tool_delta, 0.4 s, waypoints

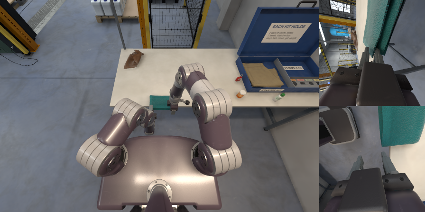R 100 864 426, 0 100 -1, 0 1 100, 56. L -67 921 472, 1 33 94, 0 94 -33, 18. Base. Head 0 62. Camera 1746, 0 88 47, 100 0 0

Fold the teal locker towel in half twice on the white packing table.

R500500500500500500500 L500499495500500500487
